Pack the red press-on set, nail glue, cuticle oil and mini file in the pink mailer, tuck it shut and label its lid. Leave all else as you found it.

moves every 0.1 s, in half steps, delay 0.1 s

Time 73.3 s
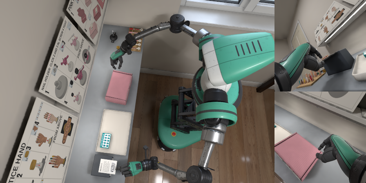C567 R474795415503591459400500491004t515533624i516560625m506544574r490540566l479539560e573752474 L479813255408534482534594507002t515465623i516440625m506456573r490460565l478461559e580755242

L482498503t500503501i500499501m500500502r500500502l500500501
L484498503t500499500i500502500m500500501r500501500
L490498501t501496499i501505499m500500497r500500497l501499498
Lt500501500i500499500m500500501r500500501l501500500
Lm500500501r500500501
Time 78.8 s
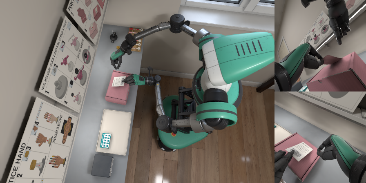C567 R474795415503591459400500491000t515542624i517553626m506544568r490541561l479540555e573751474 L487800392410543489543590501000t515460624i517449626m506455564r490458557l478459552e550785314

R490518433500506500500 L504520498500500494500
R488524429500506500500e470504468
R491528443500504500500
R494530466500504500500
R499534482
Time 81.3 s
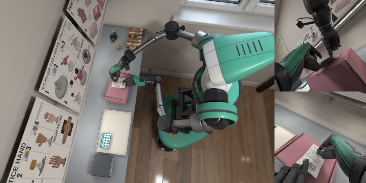C567 R471808397501591459400500496000t515543624i516552626m506545563r490543556l478542551e566757464 L488804392412546489546589501007t515469625i516439625m506456574r490459565l478460559e552787314

L523496491l501500501e499498486
L533494484500504498500t500499500e498498472
L518496473500516492500t501498500
L490496465501530484500
L466496460501540480500t500499500
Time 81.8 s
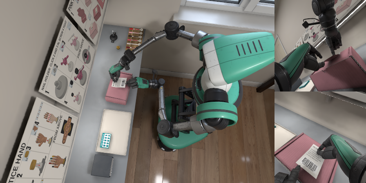C567 R471808397501591459400499496000t515543624i516553626m506545563r490543556l478542551e565757464 L493803388413550496550587498005t515468625i516439625m506456574r490460566l479461560e551787307

L456496461501546478500
L454498463501546478500e492440393
L456500465503544480500e497438408
L463508474503534484500
L475518485501520490500
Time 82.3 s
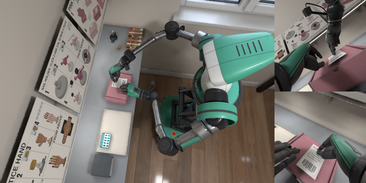C567 R470808397501591459400499496000t515543624i516553626m506545563r490543556l478542551e565757464 L483803380428564526560577476004t515467625i516439625m506456574r490460566l479461560e548774280

L484528495500510494500
L488532499
L492524502
L496516500
Lt500507502
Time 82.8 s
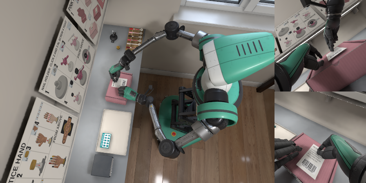C567 R471808397501591459400499496000t515544624i516553626m506545563r490543556l478542551e565757464 L481808379432567532561575472000t515461623i516439625m506456574r490460566l479461560e549773277

Lt500509502
Lt500511502
R510510499 Lt499512502
R528508494500500500500 Lt499514503
R545506491 Lt499515503
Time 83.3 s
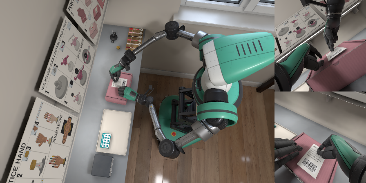C567 R472808396501591459400499496000t515544624i516553626m506545563r490543556l478542551e566757465 L481808379433567532561575472000t516461622i516439625m506456574r490460566l479461560e550773277

R551504491 Lt499516504
R551504489 Lt499516504
R549502489 Lt499517504
R537500482 Lt499518504
R520500469 Lt499519503
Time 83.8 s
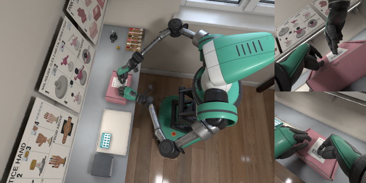C567 R485809393500591459400499496000t514544624i516553626m506545563r490543556l478542551e572758471 L481808379432566532561575473000t515463623i516439625m506456574r490460566l479461560e550773277

R496504466 Lt499520503
R473506474 Lt499520503
R459506490 Lt499521503
R454506503 Lt498521503
R449506511 Lt498522503
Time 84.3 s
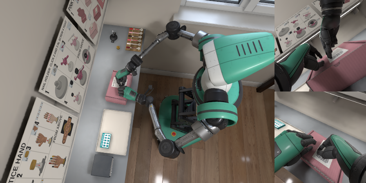C567 R480809388501591459400499496000t515544624i516553626m506545563r490543556l478542551e568759466 L480808379432566532560575473001t516464623i516439625m506456574r490460566l479461560e549773277

R447508513 Lt498523503
R457508520
R470508532 Lt498524503
R484508543 L500516500
R497508552 Lt498525503
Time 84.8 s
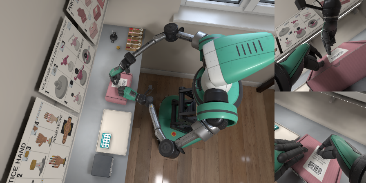C567 R471808392501591459400499496000t516543625i516553626m506545563r490543556l478542551e564759462 L480807379432566532560575473001t516464623i516439625m506456574r490460566l479461560e549773277

R509508551 Lt497525503
R519508545500500500500 Lt497526503
R528508530 Lt497526503
R539508510 Lt498527503
R546508497
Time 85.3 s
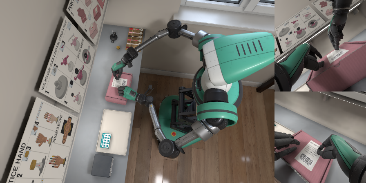C567 R475809402500591458400498496000t515544624i516553626m506545563r490543556l478542551e570759469 L480807379432566532560575473002t515465624i516439625m506456574r490460566l479461560e549773277

R549508491 Lt498527502
R549508491
R547506491 Lt498528502
R532506494
R514506497
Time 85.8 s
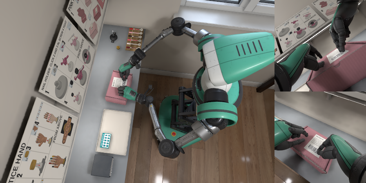C567 R487809400500591459400498496000t515544624i516553626m506545563r490543556l478542551e577759474 L480807379432566532560575473003t515466624i516439625m506456574r490460566l479461560e549773277

hold
Rt501505498i501493497m500501498r500501499l500501499
Rt501503498i501496498m500500501r500500501l501500501
Rt501502498m500499503r500499503l501499502 Lt498528502
R500496500t501506498i502492498m500499505r500498504l501498503
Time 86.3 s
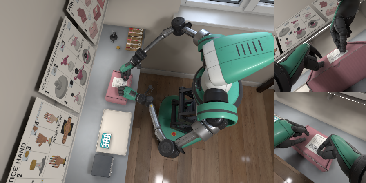C567 R488809399500591459400499496000t515544624i516554626m506545563r490543556l478542551e578759475 L480807379432566532560575473003t515466624i516439625m506456574r490460566l479461560e549773277

R500480500t501511496i502487495m500499502r500499502 L500520498500500500500
R500458504t502512496i502487495m500500499r500500499l501500500 L500504498
R502442508t502514495i502486494l500500499 L498480500e494486496
R513436523t502510497i501490496m500500499r500500499l500501499 L500456498e491476489
R532438544t501495500i499503499m500500504r500499502l500500502 L503442490t499519500i500498500e495472482
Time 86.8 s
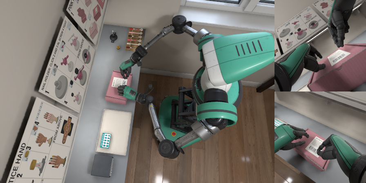C567 R489800400500591459400499496000t514543624i518553626m506544565r490542558l479541552e579756476 L480804379432566532560575473018t514481626i516439625m506456574r490460566l479461560e549772276

R545444561t501481501i498518501m500500506r500499507l501499506 L510442467t500504499i499493500e508468462
R548446567t501478500i499520500m500499507r500500505l500499504 L517452439t501493499i499487500e525464439
R543456558t500481500i499517500m500501504r500499504 L523468417t502489499e540464426
R534466544m500500502r500500502l500500502 L523474409t501491499e552464423
R518480527m500500502r500500502 L523476409i500498500e560462425
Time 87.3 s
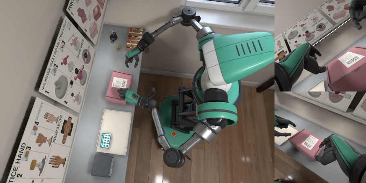C567 R500786415500591459400498496021t515521624i516573625m506544572r490540564l478540557e592748486 L484792365432566532560575473028t515484625i515427625m506456574r490460566l479461560e553763264

R507492512r500500502 L523476411e564458432
L520478423t500499500e559460443
Rm500500501l500499501 L515484439e548468459
L508490462
hold
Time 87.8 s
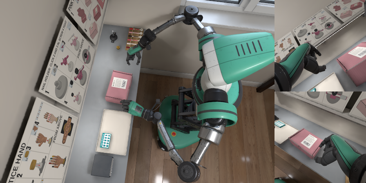C567 R502785418501591459400499496025t515519624i515574625m506544574r490540566l478539559e596746488 L489787345432566532560575473025t515481625i515426625m506456574r490460566l479461560e568753248

hold
hold
hold
hold
hold
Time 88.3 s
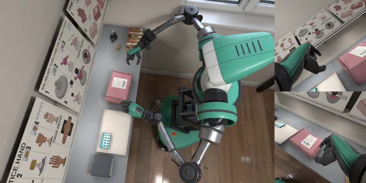C567 R502784418501591459400499496025t515519624i515574625m506544574r490540566l478539560e596747488 L488786345432566532560575473025t515481625i515426625m506456574r490460566l479461560e569752247

hold
hold
hold
hold
hold
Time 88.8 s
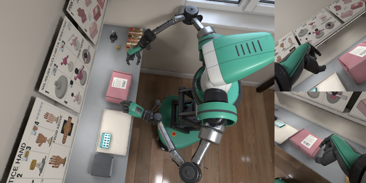C567 R501785418501591459400499496025t515519624i515574625m506544574r490540566l478539560e596747488 L488786345432566532560575473025t515481625i515426625m506456574r490460566l479461560e569752247

done
